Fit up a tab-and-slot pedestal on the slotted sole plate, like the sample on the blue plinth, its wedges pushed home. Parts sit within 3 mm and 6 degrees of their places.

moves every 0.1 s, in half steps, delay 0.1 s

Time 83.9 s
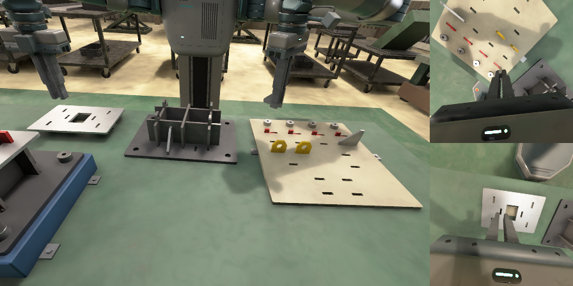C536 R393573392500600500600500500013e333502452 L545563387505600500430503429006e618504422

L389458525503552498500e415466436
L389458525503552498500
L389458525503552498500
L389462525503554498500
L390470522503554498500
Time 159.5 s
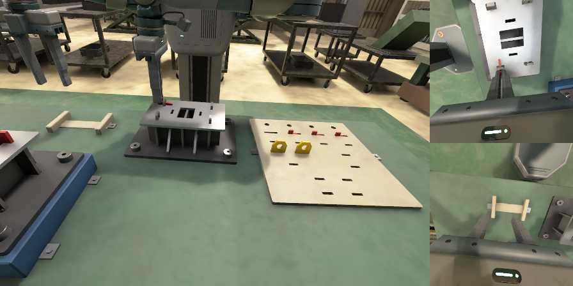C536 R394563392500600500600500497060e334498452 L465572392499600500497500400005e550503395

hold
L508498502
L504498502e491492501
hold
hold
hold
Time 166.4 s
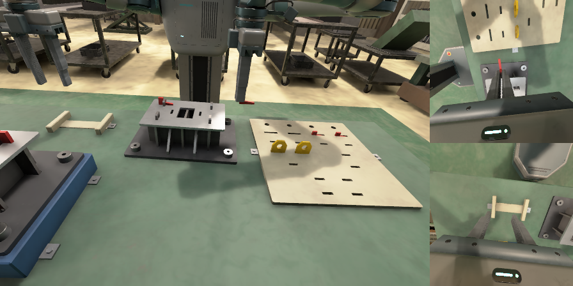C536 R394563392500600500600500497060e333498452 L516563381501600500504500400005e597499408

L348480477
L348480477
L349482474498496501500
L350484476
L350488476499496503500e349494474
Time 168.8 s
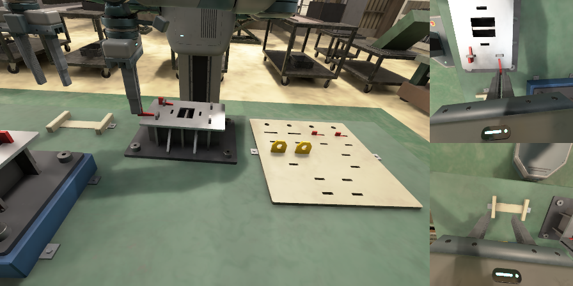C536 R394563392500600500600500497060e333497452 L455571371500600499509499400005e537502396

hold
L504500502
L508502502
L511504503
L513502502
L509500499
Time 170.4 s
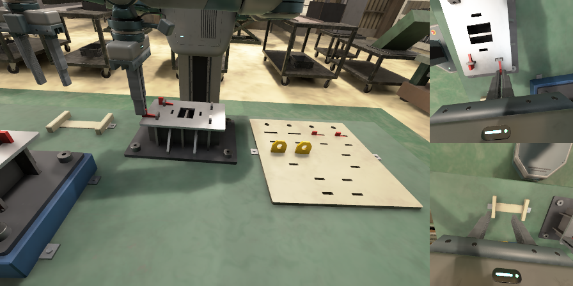C536 R393563392500600500600500497060e334498452 L458571372499600500497500400005e540502396

hold
hold
hold
L520500502
L531500501
L538500501
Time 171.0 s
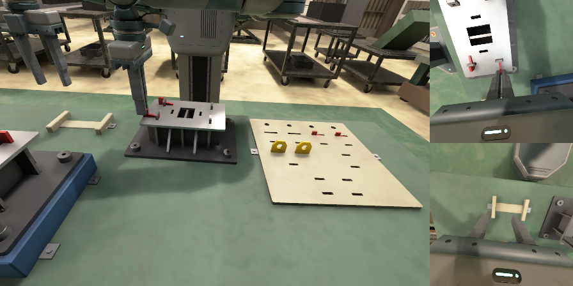C536 R393563392500600500600500497060e334498452 L459571372499600500496500400005e542502395

L538500501
L532500503
L524500502
hold
L513498502
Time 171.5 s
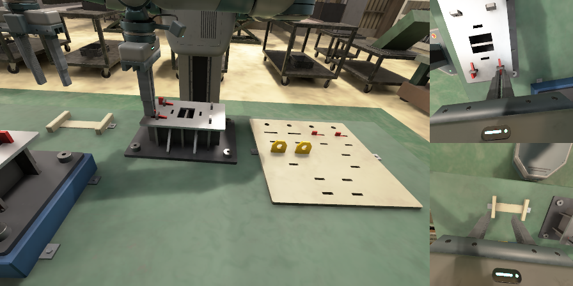C536 R394563392500600500600500497060e334498452 L464572372499600500496500400005e546503395

L508498502
L504498502
hold
hold
hold
hold
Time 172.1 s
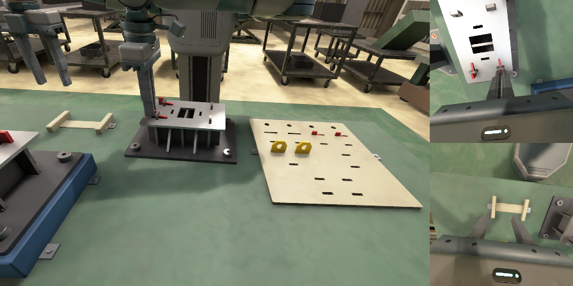C536 R394563392500600500600500497060e334498452 L464572372499600500497500400005e546503395

L504498502499500498513
hold
L504498502500500500500
L501498502
L503488501
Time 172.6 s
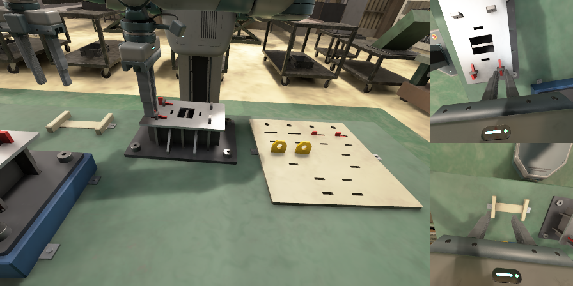C536 R394563392500600500600500497060e334498452 L464572372500600500497500400018e546503395

L504470502
L522458501
L555456498
L590466496500498500510e579482505
L619478494e604488509
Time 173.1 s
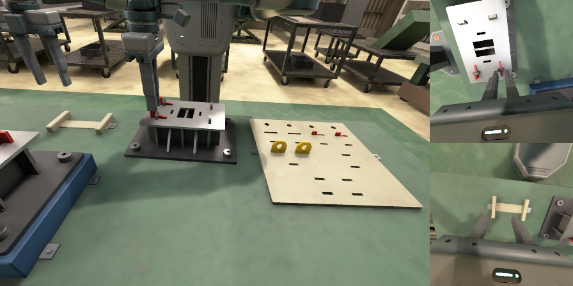C536 R393563392500600500600500497060e334498452 L470566371500600500497500400022e552500396

L637490493e619494514
L644498493e625502520
L647504494500498500500e623506526
L647506494e619510530
L647508494e618514536
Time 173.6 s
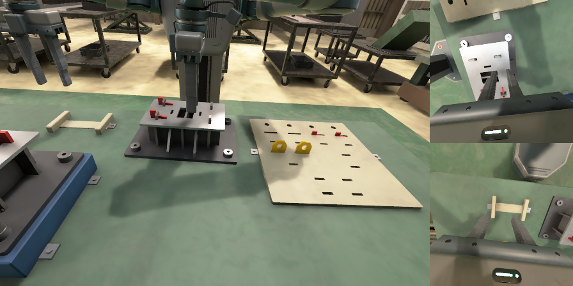C536 R394563392500600500600500497060e333497452 L497565369500600500498500400028e577499400

L646510492502498499500e614516541
L646514492e612516546
L646518492500498500500e604516548
L644524493500498500500e602520552
L642532494e597522555
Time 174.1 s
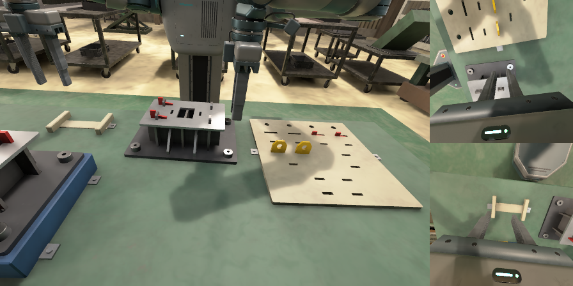C536 R394563392500600500600500497060e333498452 L525568367499600500499500400028e599502409

L639544493500498500500
L633558495
L613574495499498498500
L586590497
L555594498
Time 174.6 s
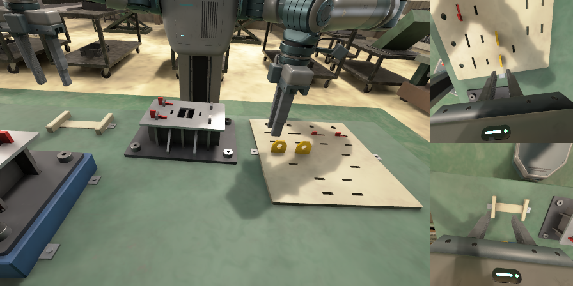C536 R394563392500600500600500497060e333498452 L548580365499600500500500400028e615509419

L531584501
L513560502
L505534501
L501514502
hold
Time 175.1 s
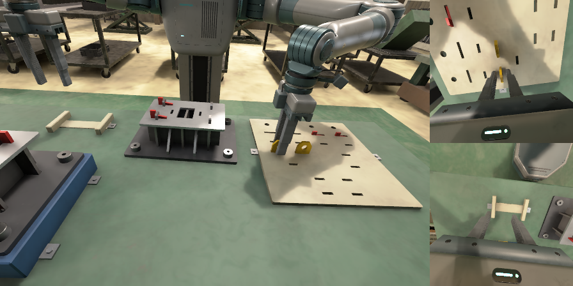C536 R394563392500600500600500497060e333498452 L552592365500600500500500400028e617515420

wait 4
L499498503
hold
L498498501
hold
hold
hold
L501498502500500500472
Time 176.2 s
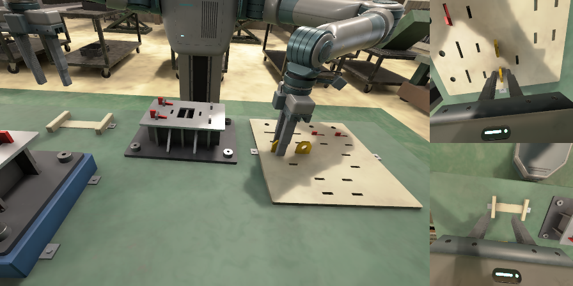C536 R394563392500600500600500497060e333498452 L552592365500600500500500400028e616515420

hold
hold
hold
L499494503
L499468503500498500500e499480498
L495436503500496500500e495466496
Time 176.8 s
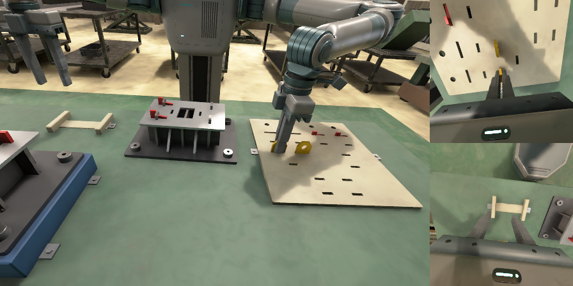C536 R394563392500600500600500497060e333498452 L552591365500600500500500400006e616515420

L484400505501490502500e492448493
L468378509501482502500e484440488
L448380514501470502500
L429394518501458502500
L415420521501452502500
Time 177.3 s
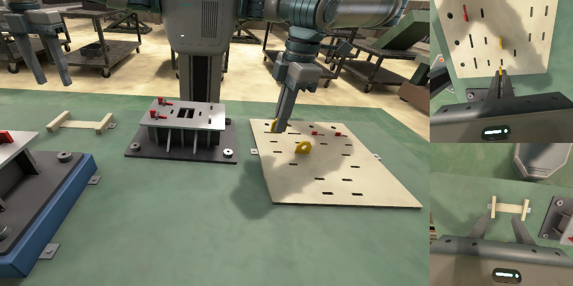C536 R394563392500600500600500497060e333497452 L545571366499600500514500401006e613504418

L411444522502448503500
L408466521502448503500
L408480521502448503500e442482464
L408488521500446504500
L409494523502446503500
